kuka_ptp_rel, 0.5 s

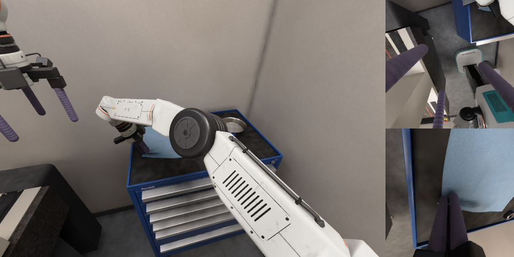R joints 112 -19 43 41 96 111 129, 694 68 15, -1 -34 -94, 86 -48 17, 9. L joints 159 38 43 89 -1 -120 73, 543 266 308, 0 0 -100, 0 -100 0, 116. Torso joints 703. Camera 140 -18 517, 79 -20 -58, -24 -97 0

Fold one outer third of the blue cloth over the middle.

R: PTP_REL {A1 3.06, A2 3.78, A3 2.28, A4 3.69, A5 1.03, A6 -1.66, A7 0.16}
R: GRIP(4.1)
L: PTP_REL {A1 0.30, A2 0.13, A3 -0.01, A4 0.34, A5 0.02, A6 0.02, A7 0.16}
